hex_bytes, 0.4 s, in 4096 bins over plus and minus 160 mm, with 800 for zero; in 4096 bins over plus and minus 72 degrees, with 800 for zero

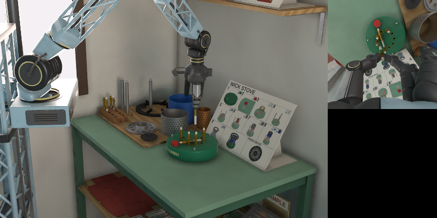R 137 673 1919, 0 100 6, -2 -6 100, 2, tips 0 -14 175, 30 105 171, 0 11 177, -30 97 175. Base. Camera 1717, 0 34 94, 100 -1 0

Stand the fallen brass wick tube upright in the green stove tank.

6B97B99FF8018265F1FFF8008048038007AD823800800800800800800800800800
